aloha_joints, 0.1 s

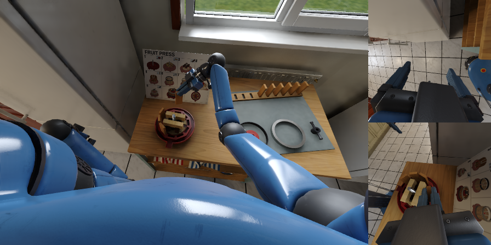R joints -15 39 72 51 -108 -77, 571 89 218, -25 70 -67, 94 34 0, 11. L joints 55 -3 137 0 -110 -70, 287 512 168, 23 33 -92, -21 -90 -38, 94. Torso joints 658. Base. Camera 95 8 785, 47 6 -88, 12 -99 0
[0.960, -0.055, 2.395, -0.002, -1.926, -1.223, 1.00, -0.267, 0.689, 1.260, 0.887, -1.881, -1.337, 0.11, 0.658, 0.000, 0.000, 0.000]

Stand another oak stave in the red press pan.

[0.960, -0.054, 2.396, -0.002, -1.926, -1.223, 1.00, -0.340, 0.736, 1.103, 0.873, -1.856, -1.465, 0.00, 0.658, 0.000, 0.000, 0.000]
